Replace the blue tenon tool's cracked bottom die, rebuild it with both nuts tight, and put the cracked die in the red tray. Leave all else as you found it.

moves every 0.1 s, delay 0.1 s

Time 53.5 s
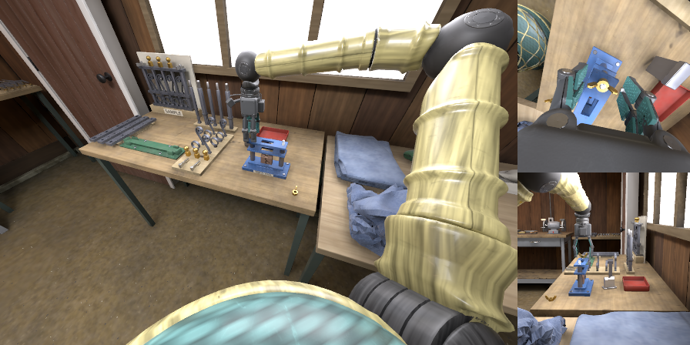C542 R494584400500600500516500599062e601509351 E479542

hold
R500500500
hold
R499500500500499500500
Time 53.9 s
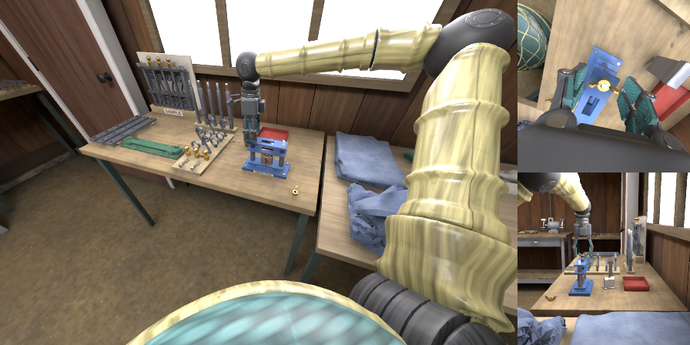C542 R494584400500600500516500599062e602509351 E479542

R500501500500498500500
R500501500500498500460
R500501500500498500460
R500500500500499500460
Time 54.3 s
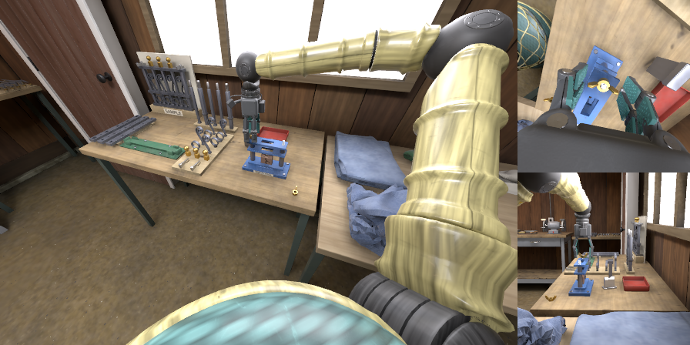C542 R494584400500600500514500599057e602510351 E479542

R500500499500500500471
hold
hold
R499499500500496500500
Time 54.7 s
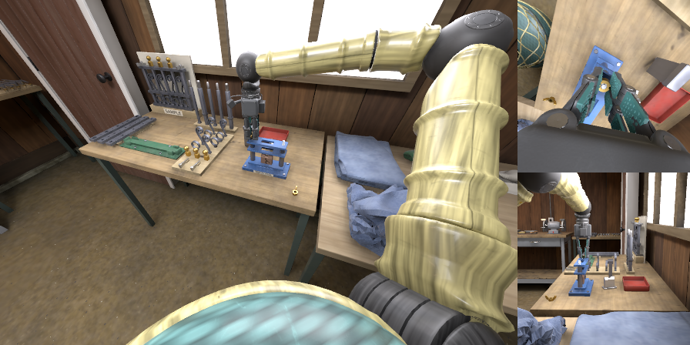C542 R494584400500600500513500599015e602510351 E479542

R499498500500489500500
R500496500500487500500
R500495500
R500495500
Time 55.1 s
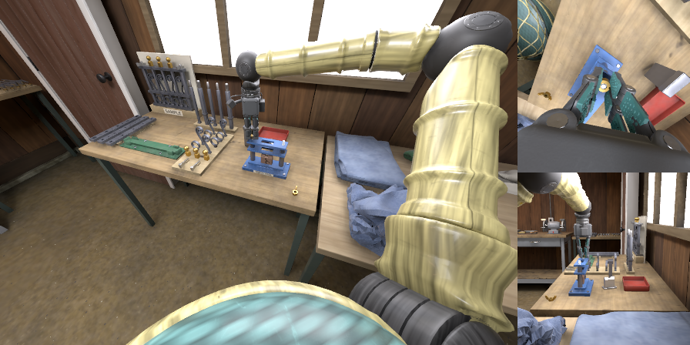C542 R494583400500600500500500600015e603510351 E479542

R499495499
R499494499
R500494500e501501501
R500495500
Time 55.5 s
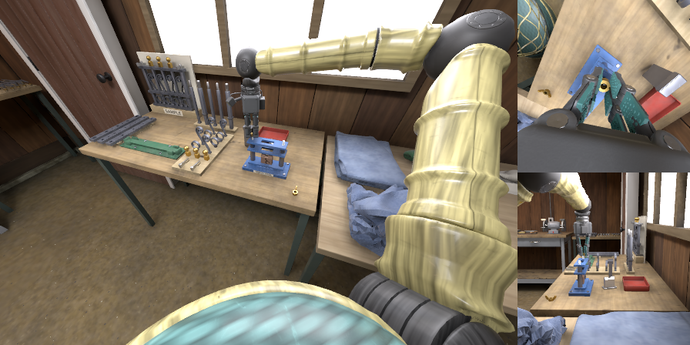C542 R494581400500600500499500600015e602509350 E479542

R500495500
hold
R499497499
hold
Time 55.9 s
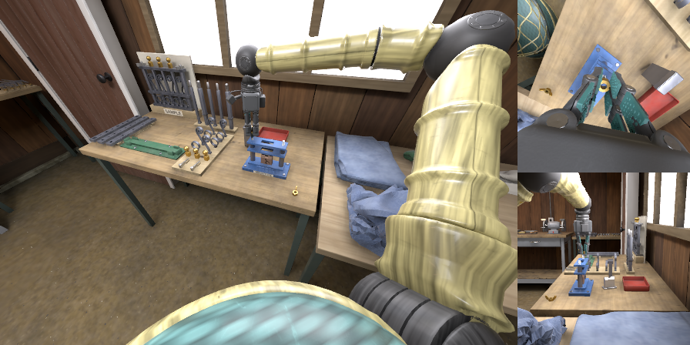C542 R494580400500600500499500600015e603510351 E479542

hold
hold
hold
R493496497500502500500
R485493494500504500500
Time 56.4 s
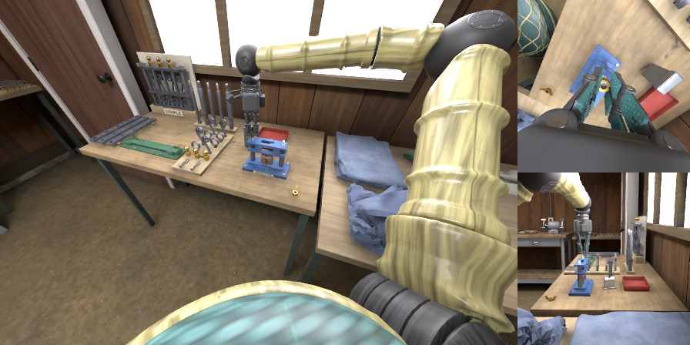C542 R494580400500600500499500600015e603510350 E479542

R470498488500508500500
R458507482500512500500e466489507
R452512480500514500500e461490509
R452515480500514500500e459490508
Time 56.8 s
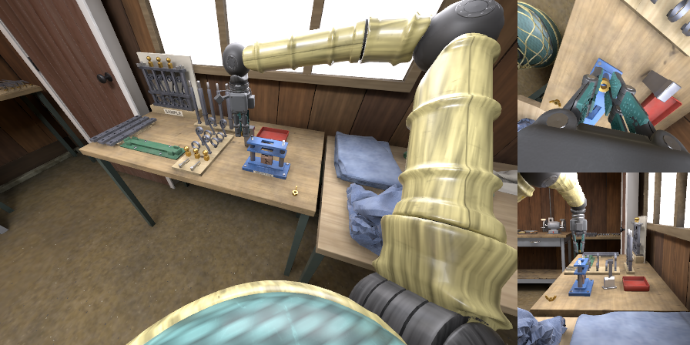C542 R482579395500600500511500599015e593505352 E479542

R459524482500513501500e462495509
R466535485500511501500e467502510
R479544492500506501500e477509512
R490551496500503501500e485516513
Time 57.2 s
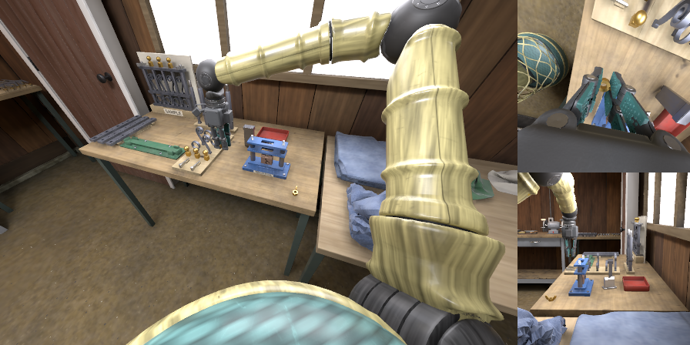C542 R465590388501600500530500595015e576503356 E479542

R497552498e491519513
R500549499e492519513
R501539500e494515510
R501527500e495511507
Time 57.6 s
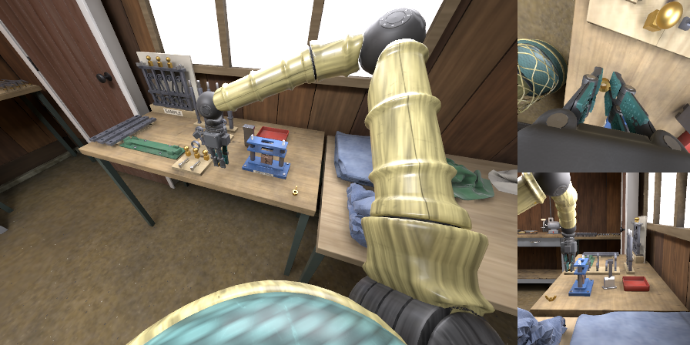C542 R462611387500600499532501595015e570510362 E479542

R500516499501500500500e497507504
R500510499
hold
R500501500
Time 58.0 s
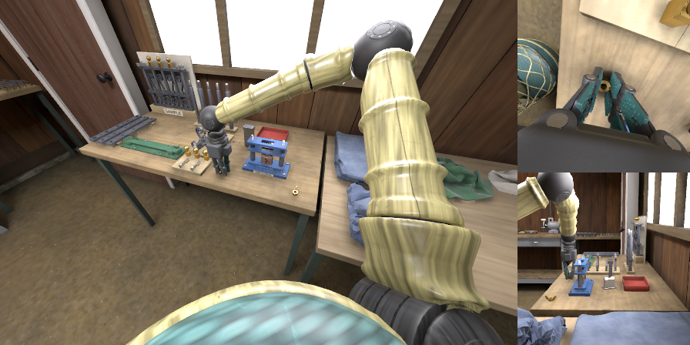C542 R462620387500600500532500595015e569513364 E479542

hold
hold
R500501500500500500540
R500501500500500500540
R500501500500500500540
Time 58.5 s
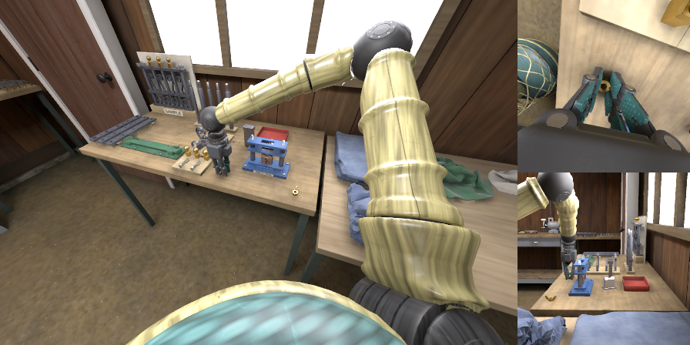C542 R462620387500600500532500595018e569513364 E479542

R500501500500500500524
hold
hold
R500493500
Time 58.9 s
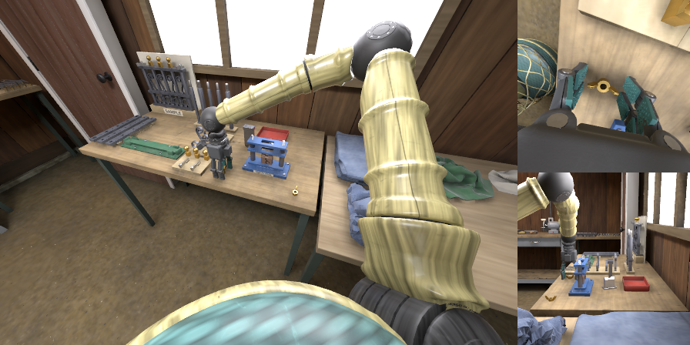C542 R462621387500600500532500595062e569513364 E479542

R500483500
R500469500
R499457500e508485490
R499449500e509484489
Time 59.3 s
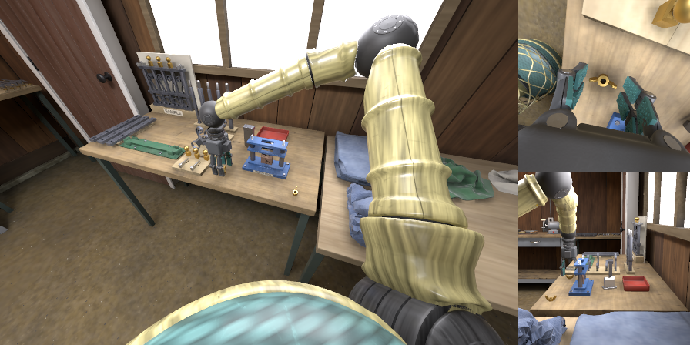C542 R462614387500600500532500595062e570510362 E479542

R500448499e508482488
R503450500e509483487
R509451502e514485486
R522460504e524490487
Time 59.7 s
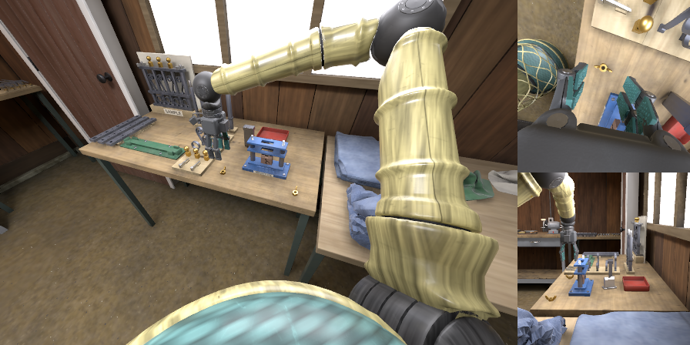C542 R462592387500600500532500595062e575503357 E479542

R537472506e535497488
R546485508499500499506e542503488
R550495509e544508489
R550499509e544510488
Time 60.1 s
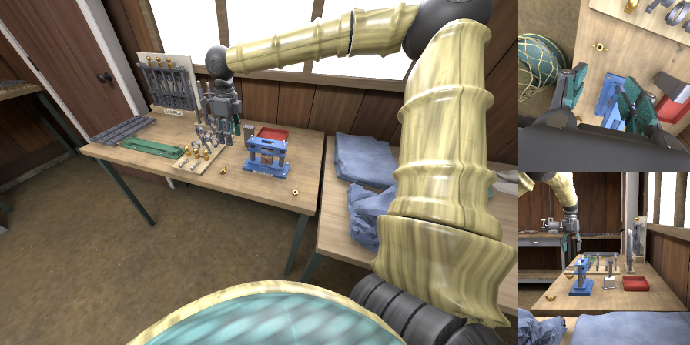C542 R476579389500600500532500595064e589501351 E479542

R551500508e544513487
R549501508e542514487
R548504509e540515487
R537511506e531515491
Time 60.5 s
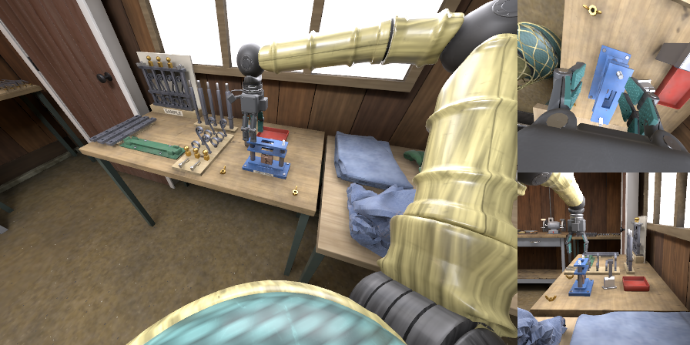C542 R498579393500600500532500595068e608506345 E479542

R522519503
R508522502
R501516501
R500508499
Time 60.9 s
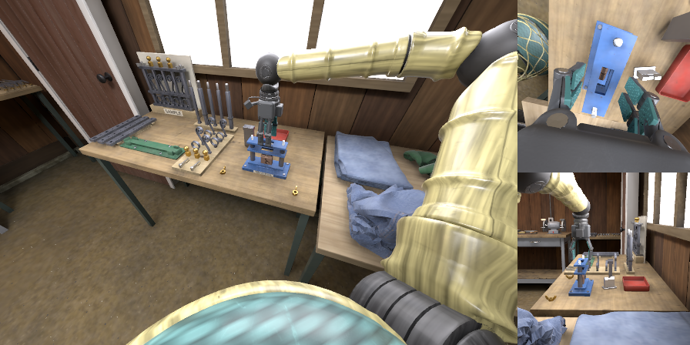C542 R509586395500600500532500595068e617512343 E479542

hold
hold
R499499500501500500468
hold
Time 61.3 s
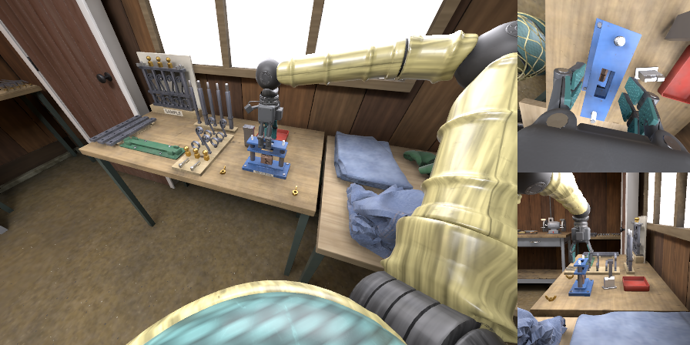C542 R510588395500600500532500595068e616512344 E479542

hold
hold
R499499500
R499490500
